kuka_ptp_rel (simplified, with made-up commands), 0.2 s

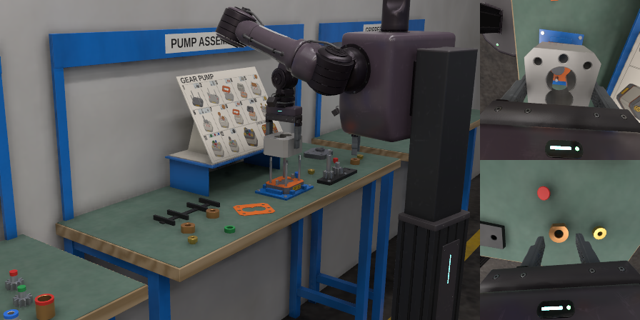R joints 99 58 -124 78 -65 9 -100, 509 -430 904, 0 0 -100, 51 -86 0, 52. L joints 112 18 -112 106 -70 15 101, 430 36 1016, 0 1 -100, 97 25 0, 92. Torso joints 789. Base. Camera -902 1316 1444, 75 -62 -26, -64 -77 1

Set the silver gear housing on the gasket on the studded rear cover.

R: PTP_REL {A1 0.05, A2 -0.02, A3 0.01, A4 0.02, A5 -0.06, A6 0.00, A7 0.03}
L: PTP_REL {A1 -0.59, A2 -2.16, A3 0.67, A4 -1.37, A5 -0.15, A6 0.06, A7 -0.64}
L: GRIP(79.1)
